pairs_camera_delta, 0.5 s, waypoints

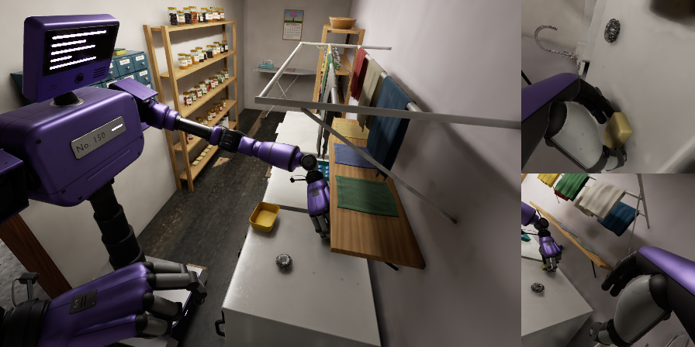R -196 312 574, 51 57 65, 77 -64 -5, 80, tips 27 29 218, 41 135 219, 11 136 219, -17 70 115, -37 69 105. L 343 270 1229, 52 79 32, 27 -51 82, 76, tips 26 -31 218, 41 -133 219, 11 -133 219, -17 -70 116, -37 -69 104. Camera 936, 3 -83 -56

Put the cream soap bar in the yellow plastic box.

R: position x=+0 y=+0 z=+1 grip=-1 thumb thumb_x=+0 thumb_y=+0 thumb_z=+0 index index_x=+0 index_y=+0 index_z=+0 middle middle_x=+0 middle_y=-1 middle_z=+0 ring ring_x=+0 ring_y=+1 ring_z=+0 little little_x=+0 little_y=+0 little_z=-1 | L: position x=+2 y=+0 z=+0 rotation rx=-0.2 ry=+0.4 rz=-0.3 grip=-13 thumb thumb_x=+0 thumb_y=-7 thumb_z=+0 index index_x=+0 index_y=+7 index_z=+0 middle middle_x=+0 middle_y=+6 middle_z=+0 ring ring_x=+0 ring_y=+0 ring_z=+0 little little_x=+0 little_y=+0 little_z=+0
